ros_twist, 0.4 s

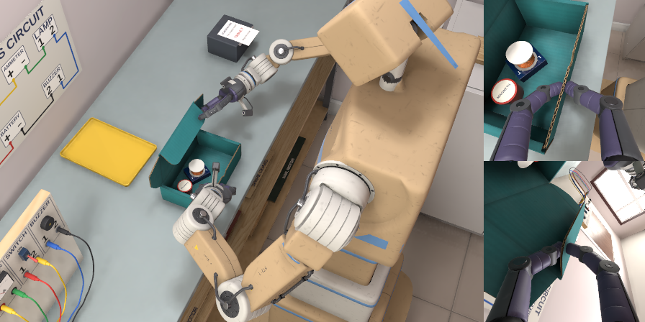R 476 -53 170, 34 94 -5, -66 27 70, 0, tips 0 -6 144, 0 8 144. L 370 63 55, 24 -66 -71, -94 -33 0, 0, tips 0 7 144, 0 -7 144. Base. Camera -65 800 1383, 25 -52 -82, -90 -44 0

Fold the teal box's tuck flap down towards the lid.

right_twist: {linear: {x: 0.005, y: -0.001, z: -0.004}, angular: {x: -0.04, y: -0.17, z: 0.00}}
right_gripper: {position: 0.000}
right_thumb: {thumb_x: 0.000, thumb_y: 0.000, thumb_z: 0.000}
right_index: {index_x: 0.000, index_y: 0.000, index_z: 0.000}
left_twist: {linear: {x: 0.000, y: 0.000, z: 0.000}, angular: {x: 0.00, y: 0.00, z: 0.00}}
left_gripper: {position: 0.000}
left_thumb: {thumb_x: 0.000, thumb_y: 0.000, thumb_z: 0.000}
left_index: {index_x: 0.000, index_y: 0.000, index_z: 0.000}
cmd_vel: {linear: {x: 0.000, y: 0.000}, angular: {z: 0.000}}
